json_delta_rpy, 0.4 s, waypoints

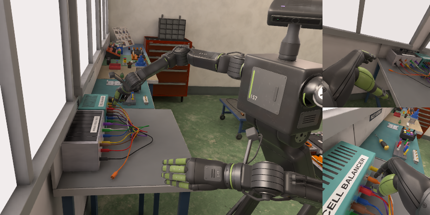R 512 -615 86, 41 -12 -90, -28 -96 0, 8, tips 14 30 125, 15 64 126, 7 43 74, -10 40 66, -21 39 59. L 526 161 191, -2 -85 -53, -96 17 -23, 96, tips 15 12 123, 21 -106 124, 4 -106 125, -13 -107 122, -28 -104 102. Base. Camera 872 684 602, -42 -83 -36, -90 42 6

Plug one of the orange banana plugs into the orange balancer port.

{"right": {"position": {"x": -13.7, "y": 5.1, "z": -7.2}, "rotation": {"roll": -0.4, "pitch": -1.9, "yaw": -1.3}, "grip": 0.07, "thumb": {"thumb_x": 0.0, "thumb_y": 0.2, "thumb_z": -0.5}, "index": {"index_x": 0.3, "index_y": -1.4, "index_z": 0.3}, "middle": {"middle_x": -0.1, "middle_y": 0.0, "middle_z": 0.1}, "ring": {"ring_x": 0.0, "ring_y": 0.3, "ring_z": 0.4}, "little": {"little_x": 0.3, "little_y": 0.1, "little_z": 0.1}}, "left": {"position": {"x": -0.1, "y": 0.1, "z": 0.0}, "rotation": {"roll": 0.0, "pitch": 0.1, "yaw": 0.0}}}
